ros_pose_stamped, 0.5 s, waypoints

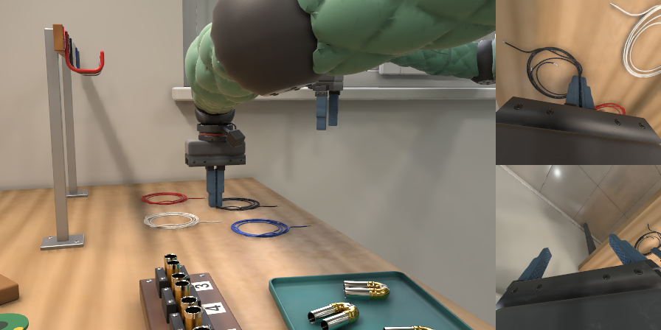R 697 -345 152, 0 0 -100, 0 100 0, 110. L 857 -80 12, 0 0 -100, 78 62 0, 2. Camera 448 778 244, 36 -92 -17, -93 -37 1
right_pose: {position: {x: 0.6966, y: -0.3450, z: 0.1524}, orientation: {x: 0.001, y: -1.000, z: 0.000, w: 0.001}}
right_gripper: {position: 0.1100}
left_pose: {position: {x: 0.8570, y: -0.0803, z: 0.0122}, orientation: {x: -0.434, y: -0.901, z: -0.001, w: 0.000}}
left_gripper: {position: 0.0021}

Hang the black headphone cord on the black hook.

right_pose: {position: {x: 0.6965, y: -0.3451, z: 0.1525}, orientation: {x: 0.000, y: -1.000, z: 0.000, w: 0.001}}
left_pose: {position: {x: 0.8422, y: -0.0735, z: 0.1782}, orientation: {x: -0.434, y: -0.901, z: 0.000, w: 0.000}}
left_gripper: {position: 0.0000}
